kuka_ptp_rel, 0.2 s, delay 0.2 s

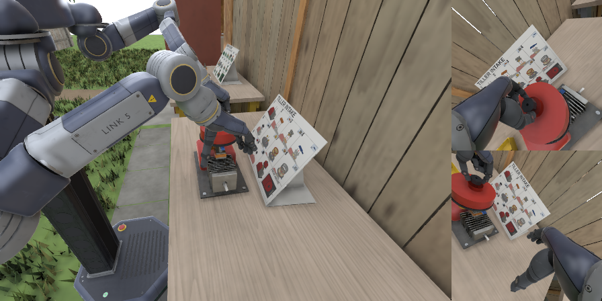R joints 77 71 -72 109 76 -75 1, 464 -290 320, 0 1 -100, 91 42 0, 96, tips 15 -12 123, 21 106 124, 4 107 126, -13 107 122, -28 105 102. L joints 20 106 -110 101 64 -57 81, 503 12 279, 0 1 -100, -97 23 0, 16, tips 15 -25 124, 15 -69 125, 6 -44 68, -10 -40 60, -21 -40 54. Torso joints 631. Base. Camera 380 -688 606, 18 81 -56, 98 -20 1

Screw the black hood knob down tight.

R: PTP_REL {A1 0.03, A2 -0.04, A3 -0.05, A4 0.06, A5 -0.06, A6 0.03, A7 0.03}
L: PTP_REL {A1 2.71, A2 -1.70, A3 0.81, A4 -2.81, A5 12.67, A6 6.09, A7 -25.69}
L: GRIP(1.4)
L: SET_thumb({thumb_x 0.8, thumb_y 1.2, thumb_z 0.7})
L: SET_middle({middle_x 0.0, middle_y 0.0, middle_z -1.5})
L: SET_little({little_x -0.2, little_y -0.3, little_z -1.1})
